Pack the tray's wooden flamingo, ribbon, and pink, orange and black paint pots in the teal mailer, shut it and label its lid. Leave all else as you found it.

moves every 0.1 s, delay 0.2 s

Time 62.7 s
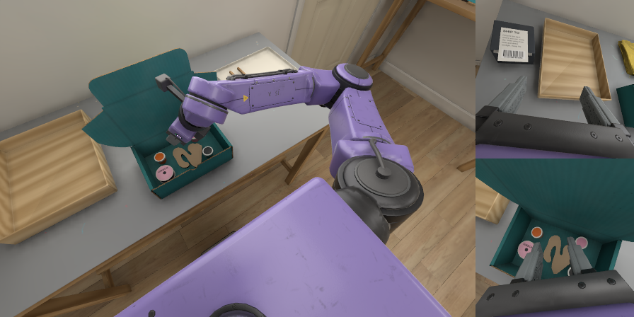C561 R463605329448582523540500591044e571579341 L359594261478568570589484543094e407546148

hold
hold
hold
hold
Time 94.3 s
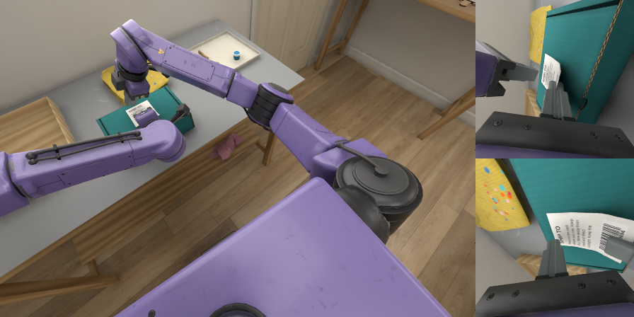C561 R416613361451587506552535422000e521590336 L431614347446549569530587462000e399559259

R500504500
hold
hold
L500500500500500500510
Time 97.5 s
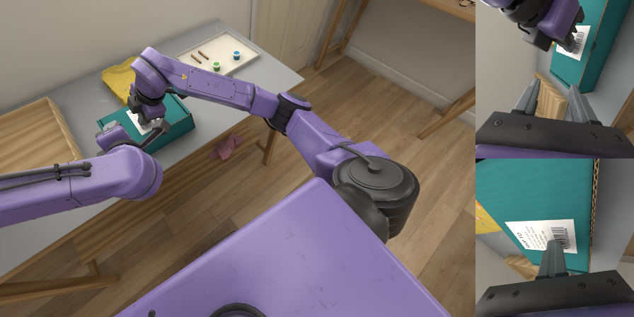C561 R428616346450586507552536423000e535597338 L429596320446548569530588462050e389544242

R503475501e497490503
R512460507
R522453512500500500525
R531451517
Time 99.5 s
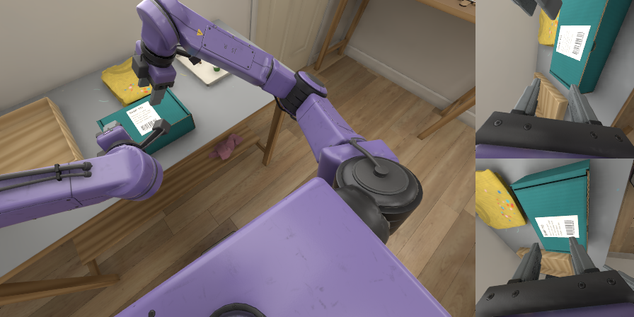C561 R440594352451587506552535422050e541586342 L429596320446548569530588462050e389545242

hold
hold
hold
hold
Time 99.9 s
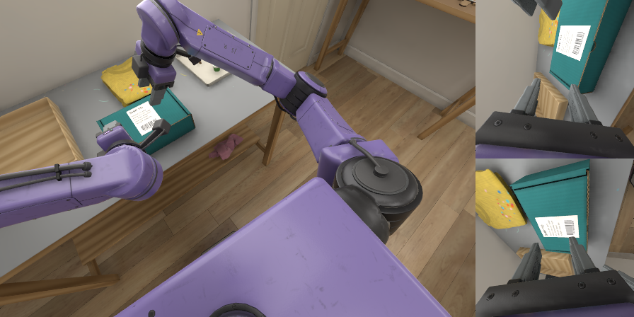C561 R440594352451587506552535422050e541586342 L429596320446548569530588462050e389545242

hold
hold
hold
hold
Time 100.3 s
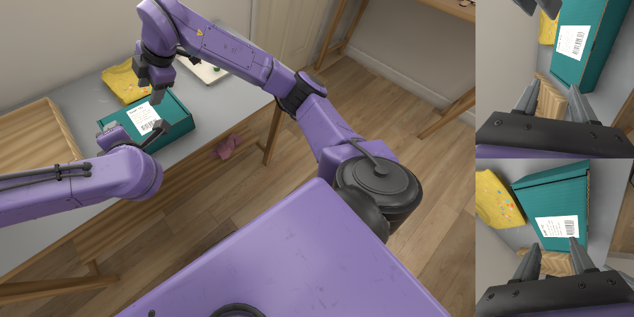C561 R440594352451587506552535422050e541586342 L429596320446548569530588462050e389545242

done
